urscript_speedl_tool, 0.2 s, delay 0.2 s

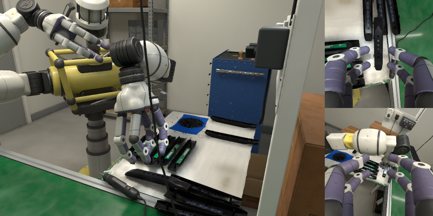R -255 122 963, 85 40 -33, -21 -33 -92, 59, tips 29 -42 235, 29 42 235, -29 42 235, -29 -42 235. L -48 426 704, 19 94 -27, -52 -13 -84, 58, tips 29 42 234, 29 -42 234, -29 -42 234, -29 42 234. Camera 533, 0 35 94, 100 -1 0

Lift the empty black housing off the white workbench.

speedl(in_tool([0.000, 0.000, -0.001, 0.00, 0.00, 0.00]), a=5) # right
rq_move(181) # right
set_thumb([0.000, 0.000, 0.000]) # right
set_index([0.000, 0.000, 0.000]) # right
set_middle([0.000, 0.000, 0.000]) # right
set_ring([0.000, 0.000, 0.000]) # right
speedl(in_tool([-0.003, 0.002, 0.001, 0.00, 0.00, 0.00]), a=5) # left
rq_move(181) # left
set_thumb([0.000, 0.000, 0.000]) # left
set_index([0.000, 0.000, 0.000]) # left
set_middle([0.000, 0.000, 0.000]) # left
set_ring([0.000, 0.000, 0.000]) # left
